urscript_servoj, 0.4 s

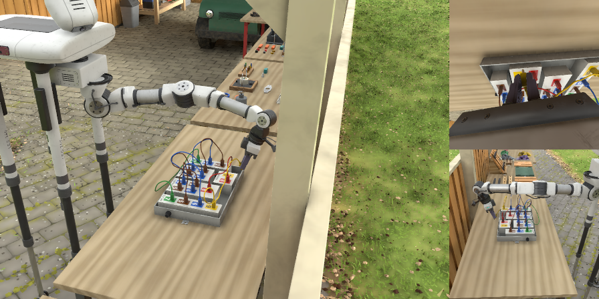R joints -20 100 113 40 57 102 -28, 864 3 125, -34 -6 -94, 19 -98 0, 12. Torso joints 683. Base. Camera 1195 -1470 1026, -24 84 -48, 96 28 2
servoj([-0.3443, 1.7407, 1.9690, 0.6938, 0.9897, 1.7735, -0.4855])
rq_move(228)
set_torso([0.683])
set_base([0.000, 0.000, 0.0000])

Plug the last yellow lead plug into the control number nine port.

servoj([-0.3975, 1.7023, 1.9366, 0.6647, 0.8746, 1.8353, -0.7221])
rq_move(255)
set_base([0.000, 0.000, -0.0001])
